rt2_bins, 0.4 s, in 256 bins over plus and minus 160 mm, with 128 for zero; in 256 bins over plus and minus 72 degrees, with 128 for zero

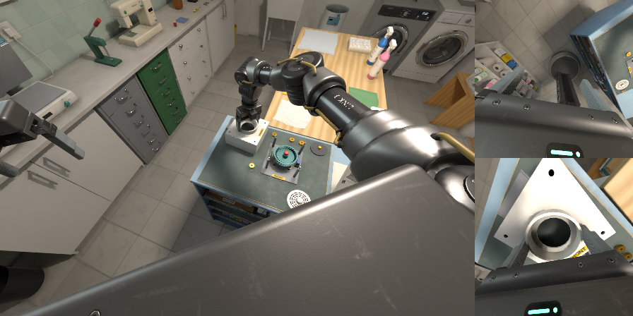R 655 -275 107, 0 0 -100, 17 -99 0, 96. L 410 280 453, 0 0 -100, 0 -100 0, 110. Base. Head -20 58. Camera 115 -23 744, 50 -18 -85, -34 -94 0

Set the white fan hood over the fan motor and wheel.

0 127 127 145 128 128 128 56 128 128 128 128 128 128 0 128 128 128 128 128
